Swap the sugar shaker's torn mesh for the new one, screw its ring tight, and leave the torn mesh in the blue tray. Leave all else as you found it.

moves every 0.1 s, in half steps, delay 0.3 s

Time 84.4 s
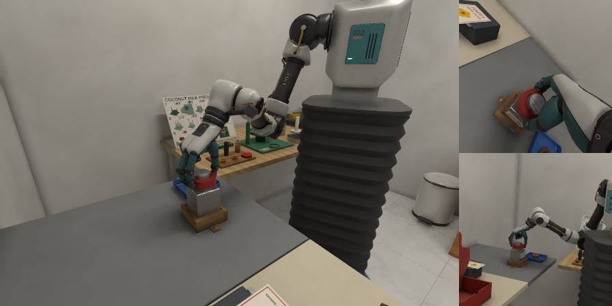C521 R484564380501600499424500435063t515507625i524585626m507585626r491540558l479539553e540548460

R502496498500610500500t501512500i500495500m500494499
R502496498500574502500t500503500i500499500m500499500r501500500l500500501
R502496500500540502500t501499500i500502500m500502500r501499501l500499501
Rt501497500i500504500m500504500
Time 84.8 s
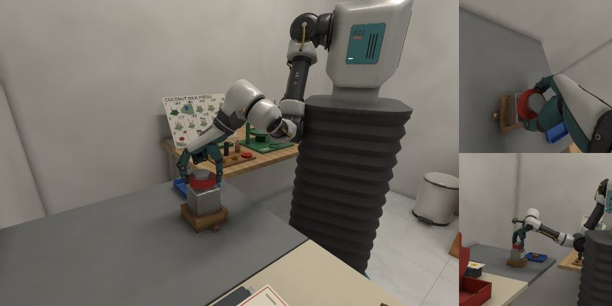C521 R484564380501600499400501509063t515507625i524585626m506585626r490541557l479541551e552547441

Rt502494500i500507500m500509500r500500501
Rt502492500i500508500m500509500r499499502l501499504
Rt501495500r499501504l501499503
Rr499500504
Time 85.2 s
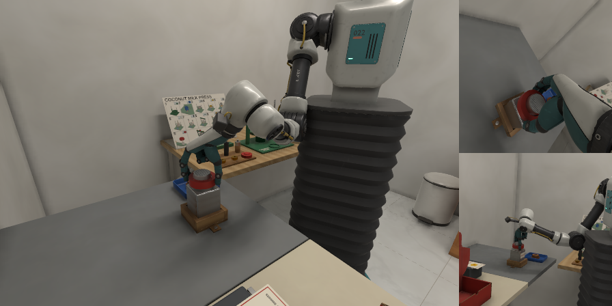C521 R484564380500600499406500534069t514503625i524588626m506588626r491540558l478540552e552543433

R502496500500468500500t500501500r500499503l500500502
R502498500500422500500r500499503
R502498502500388502500r500500502l500500502
R503496504500378502500r500500502l500500502
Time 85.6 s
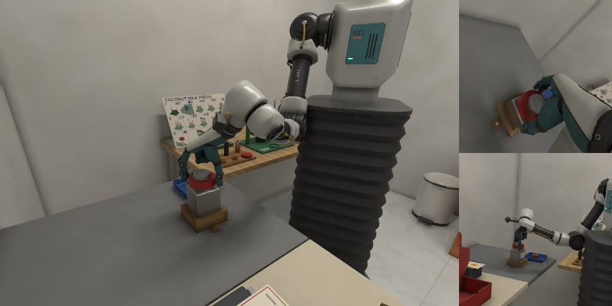C521 R484564380500600499406500533082t515497625i524595626m507595626r490540562l479539555e552543433

R502494502500380502500r500500502
R502494500500382500500r500501502l500500502
R504496497498384500500
R504496497498386500500
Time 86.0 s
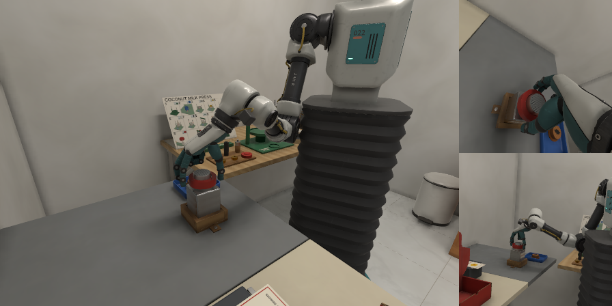C521 R484564380500600500408500462082t515498625i524595626m506595626r490539565l478539558e550548447

R504496499500388500500
R504494499500386500500
R502496500500386498500
R502496500500384498500
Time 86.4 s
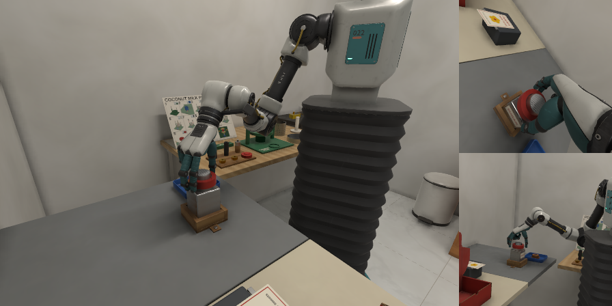C521 R484564380499600500462500408082t515498625i524595626m506595626r490540566l478539560e533546465

R502496500500382498500
R502494500500380498500
R502494500500390498500t500508500i500493500m500492500
R504492499500424498500t500511500i500490500m500488500
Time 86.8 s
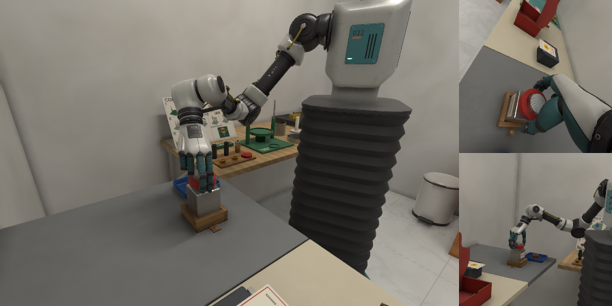C521 R484565380499600500538501407082t515498625i524595626m506595626r490540566l478539560e517536467

R504494499500466500500t499511500i500490500m500488500
R502496502500496500500t499504500i500492500m500495500
R503496504500522500500t499503500i500501500m500499499
R501496504500562500500t500510500i499498500m500496499r500500497l501501498
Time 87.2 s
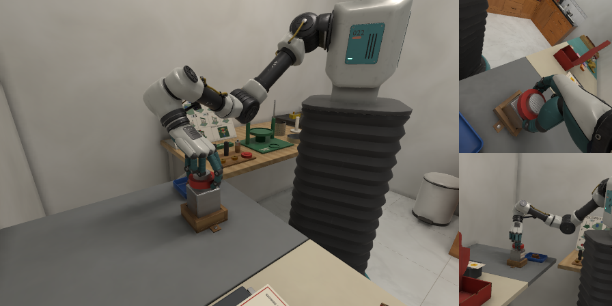C521 R484564380500600500585500447066t516506625i524587626m506587626r490540566l478539560e513529449

R500498502500598502500t502518499i499495499m500492498
R502498502500616500500i499492500m500491499r500500497l501501497
R502496500498620500500t502517499i499491500m500489499r500500497
R502496500498618500500r500500497l500500498
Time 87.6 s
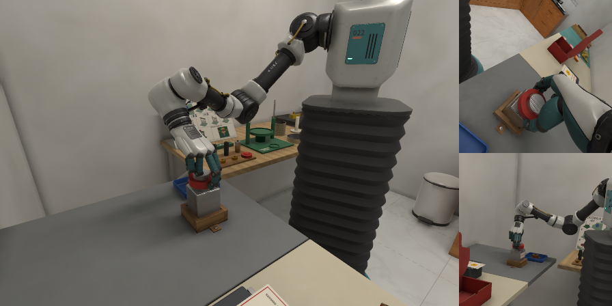C521 R484564380500600500570500428064t515507625i524587626m506587625r490540565l479539559e513531454

R504496497498618500500r500500497l500500498
R504496499498614500500r500500497l500500498
R502496500498612500500
R502496500500610500500r500501497l500501498
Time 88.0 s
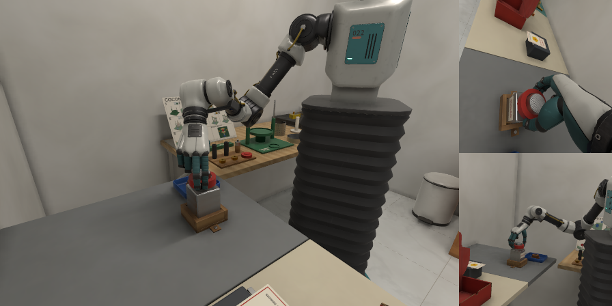C521 R484564380500600500497500400063t516508625i524587626m506586625r490540561l479540556e519538469

R502496498500614500500
R502496498502616502500
R502496498502620502500r499501498l500501498
R502498500502618500500
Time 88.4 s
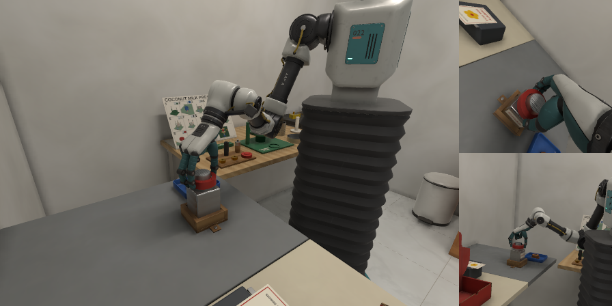C521 R484564380501600499429500429063t516508625i524586626m506586626r490541558l479541553e538548462

R502496500500616500500t501516499i499494500m500492499
R502496500500590502500t500507500i500497500m500497500r500500501l500500501
R502496498502548502500t500499500i500501500m500501500
R500496500502482500500t501497500i500503500m500503500
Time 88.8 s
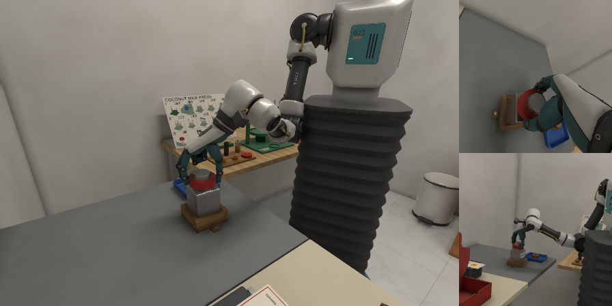C521 R484565380501600499400501501063t516507625i524586626m506585626r490542556l478542551e552547443

R502496500502424500500t502496500i500505500m500505500
R502498502500390502500t501492500i500508500m500509500r500500502l501498503
R502496502500380502500t499493500r500500504l500499503
R502496502500378502500t499497500r500499503l501498505
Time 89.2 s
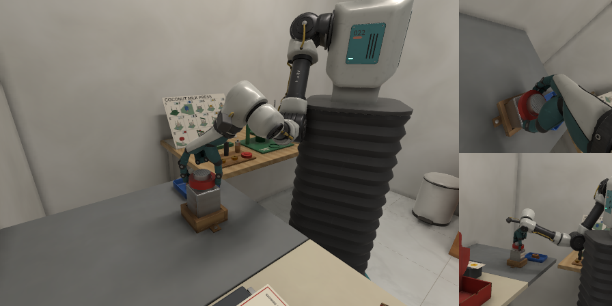C521 R484565380500600499402500519069t516504625i524588626m506588626r490542557l478542552e552544435

R504496499500378500500r500497504
R504496499500384500500r500498504l501499503
R504496499500384500500
R504496499500386500500l500500502
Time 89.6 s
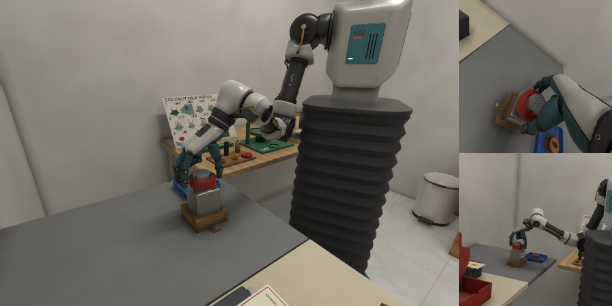C521 R484565380499600500418499443083t515497625i524595626m506596626r490541561l478540557e547549452

R504498499500384500500r500501501
R504496499500382498500r500501501
R502496500500382498500r500501501
R502494500500382498500
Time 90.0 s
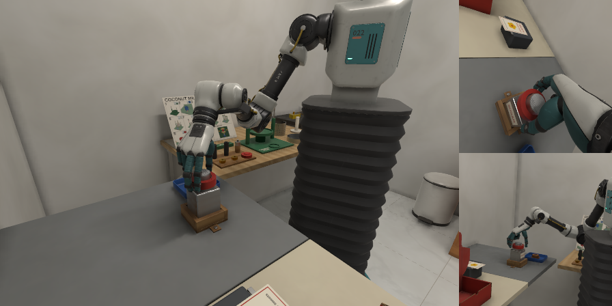C521 R484565380499600500481500402082t515498625i524595626m506596626r490539564l479539559e528543468

R502496500500380500500r500500501
R504494499500392498500t500509500i500492500m500491500
R506494499500430498500t500511500i500490500m500489500
R504494499500468498500t500511500i500490500m500489500
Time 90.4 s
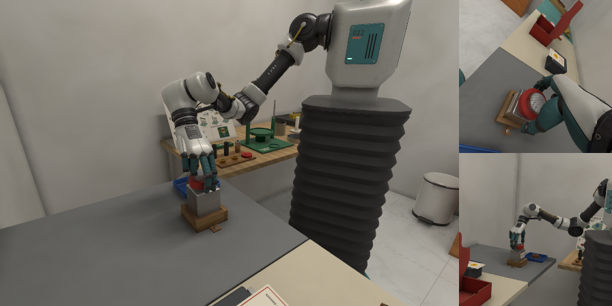C521 R484565380499600500557501418082t515498625i524595626m506596626r490540566l478539560e514534463

R502496502500498500500t500499500i500502500m500500499
R503496504500508500500t500505500i499500500m500499499r500500499l500500499
Rt500512500i499496500m500496499r500500497l501500497
Rt501517499i499493500m500492499
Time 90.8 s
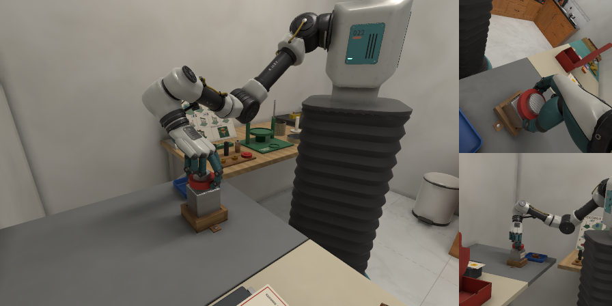C521 R484565380500600499586500449065t516506625i524586626m506586626r490540566l478539560e513529448

Rr500500497l501501497
Rt501517499i500491500m500489499r500500497l501500497
R504496499500504500500t501519498i500489499m500488498r500500497l500500498
R502496500500538502500t502531495i499483499m499483497r500500497l500500498
